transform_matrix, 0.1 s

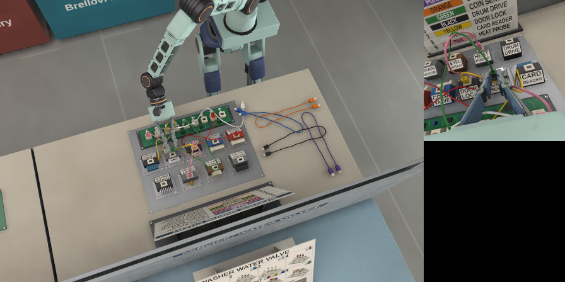R 454 -461 79, 79 -1 -62, -1 -100 0, 15. Base. Camera 1022 -540 1550, -33 15 -93, 34 94 3
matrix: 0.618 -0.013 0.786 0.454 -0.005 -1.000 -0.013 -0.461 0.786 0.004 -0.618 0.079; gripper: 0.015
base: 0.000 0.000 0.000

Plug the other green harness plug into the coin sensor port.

matrix: 0.618 -0.013 0.786 0.458 -0.004 -1.000 -0.013 -0.463 0.786 0.005 -0.618 0.079; gripper: 0.000
